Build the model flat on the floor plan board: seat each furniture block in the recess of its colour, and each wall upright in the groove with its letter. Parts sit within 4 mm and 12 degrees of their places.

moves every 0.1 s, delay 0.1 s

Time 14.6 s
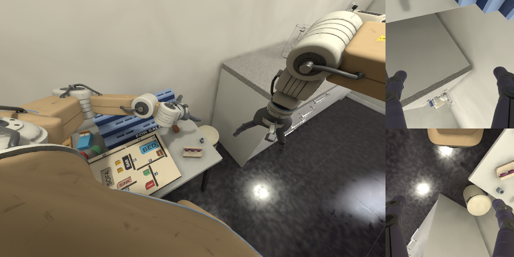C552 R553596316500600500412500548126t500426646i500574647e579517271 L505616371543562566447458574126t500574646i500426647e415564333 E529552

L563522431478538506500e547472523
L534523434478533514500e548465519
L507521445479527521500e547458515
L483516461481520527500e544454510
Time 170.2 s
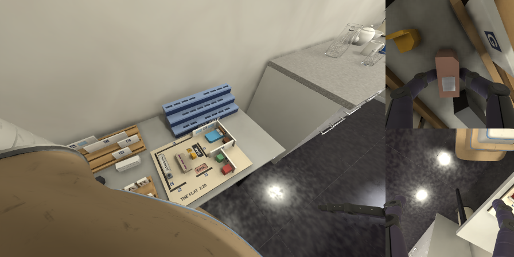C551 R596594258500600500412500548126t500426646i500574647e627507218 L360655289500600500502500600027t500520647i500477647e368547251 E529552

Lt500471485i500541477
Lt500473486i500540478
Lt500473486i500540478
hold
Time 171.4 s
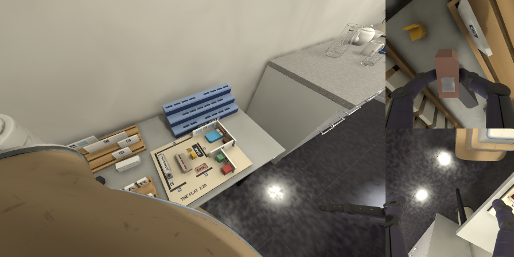C551 R596594258500600500412500548126t500426646i500574647e627507218 L363639292499600500500500600023t500518645i500478646e368535250 E529552

L541495527500495499500
L550499531500494500500e492512536
L554499531500494500500e496515546
L555499528500494499500e498510553
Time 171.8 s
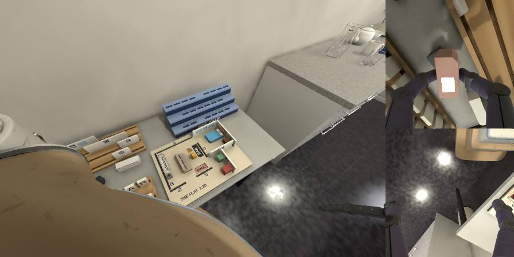C551 R596594258500600500412500548126t500426646i500574647e627507218 L382637304499600500493500600023t500518645i500478646e366536260 E529552

L558499526500494499500e504508564
L559499524500494499500e511505571
L559498522500493500500e519500578
L560498519499493500500
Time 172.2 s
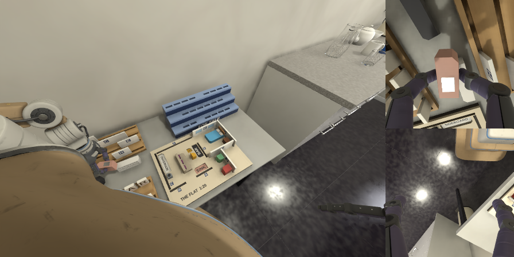C551 R596593258500600500412500548126t500426646i500574647e627507218 L406637315500600500484500599023t500518645i500478646e367540287 E529552

L562498516499494499500
L563498513500494499500
L563498511500494499500
L563499509500494499500
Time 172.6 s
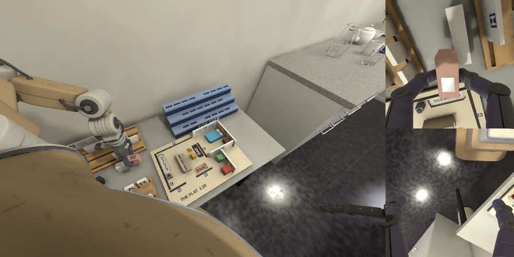C551 R596594258500600500412500548126t500426646i500574647e627507217 L436637322500600499474501597023t500518645i500478646e391540326 E529552

L563499506500494499500
L563498503500494499500
L563498501500494499500
L563498498500494499500e568500516
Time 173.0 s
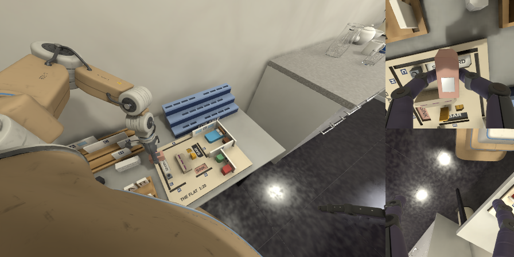C552 R596594258500600500412500548126t500426646i500574647e626507217 L459637324500600499467501594023t500518645i500478646e412541338 E529552

L565499495500494500500
L565499493500494499500
L563500490500494499500
L556505489500494499500t500474487i500541477
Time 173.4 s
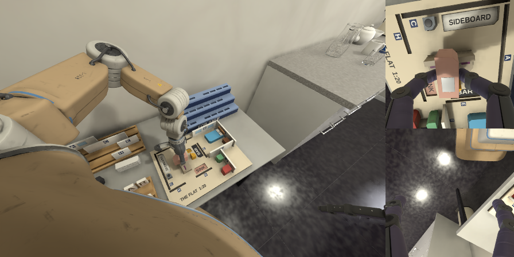C551 R596594257500600500412500548126t500426646i500574647e626507217 L487638323500600499459501591023t500518645i500478646e441542343 E529552

L548513488500495499500
L535520491500497499500
L523523493500498499500
L511519496
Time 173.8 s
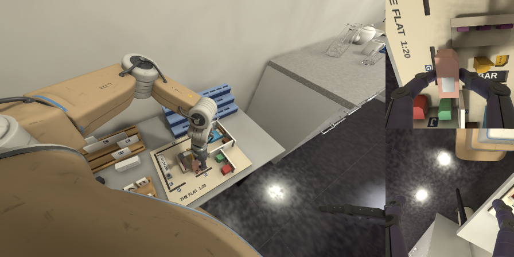C551 R596594257500600500412500548126t500426646i500574647e626507217 L506645319500600498453502588023t500518645i500478646e461548338 E529552

L503512498501499499500
L499505500
L498501500
hold
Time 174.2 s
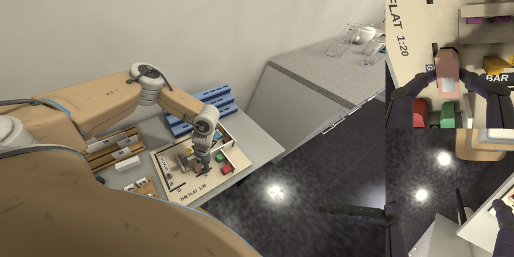C551 R596594257500600500412500548126t500426646i500574647e626507217 L508650318501600499451502587023t500518645i500478646e464552336 E529552

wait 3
L498499499
L497499499
hold
hold
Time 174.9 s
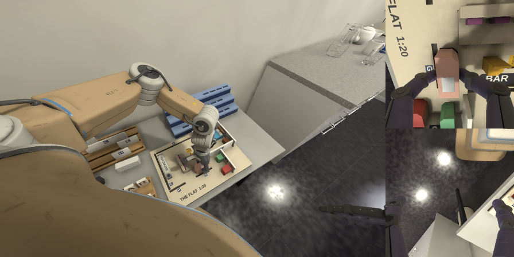C551 R596594257500600500412500548126t500426646i500574647e626507217 L507650318501600499452502587023t500518645i500478646e464552336 E529552

hold
L498499500
L498501500499501499500
L499502500
L499503500
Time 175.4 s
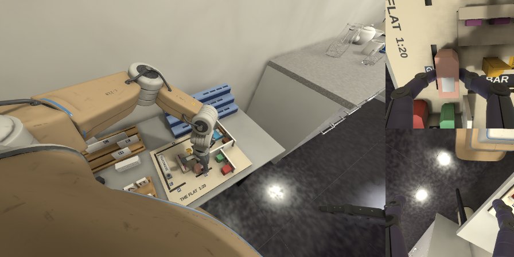C551 R596594257500600500412500548126t500426646i500574647e626507217 L507650318502600498452503588023t500518645i500478646e463553336 E529552

L499504499
L499504499
L499503499
hold
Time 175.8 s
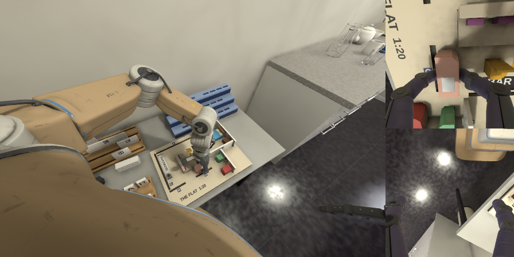C551 R596594257500600500412500548126t500426646i500574647e626507217 L507652318502600498452503588023t500518645i500478646e463554336 E529552

L498499500
hold
Lt500480491i500533484
Lt500493498i500512497
Lt500501500i500499500
Lt500503500i500497500
Lt500505500i500496500
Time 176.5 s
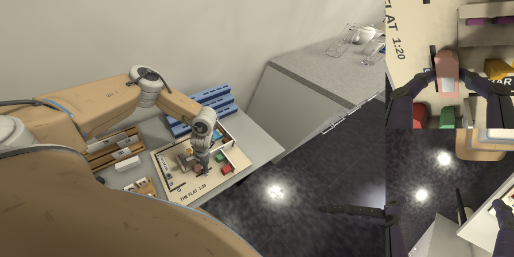C551 R596594257500600500412500548126t500426646i500574647e626507217 L507652318502600498452503588027t500520645i500476647e463554336 E529552

Lt500508500i500495500
L499499499
Li500499500
L499498499
